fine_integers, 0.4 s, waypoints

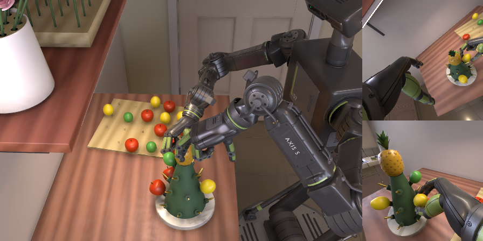R 502 66 128, 2 71 -71, 97 16 19, 37, tips 15 20 124, 24 72 126, 6 72 125, -10 43 56, -22 42 51. L 471 281 362, 0 0 -100, -96 26 0, 96, tips 15 11 123, 24 -105 124, 6 -105 125, -10 -40 66, -21 -39 60. Base. Camera 623 878 1015, -11 -74 -66, -99 17 -2
50195,6563,12839,-15669,-20076,-8500,3711,1485,1955,12439,2368,7178,12557,580,7153,12519,-984,4295,5593,-2190,4225,5070,47092,28063,36204,19041,-24956,-54,9600,1500,1126,12300,2394,-10537,12436,590,-10536,12528,-1016,-4006,6642,-2142,-3879,5965,0,0,0

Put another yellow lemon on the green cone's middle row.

50499,3890,14570,-15658,-20078,-8499,5627,1475,1087,12450,2365,8211,12577,577,8337,12531,-984,4095,6193,-2186,3995,5588,47103,28058,36203,19048,-24968,-40,9600,1501,1196,12309,2356,-10553,12429,592,-10516,12531,-1022,-4019,6628,-2098,-3878,5992,-2,8,-1
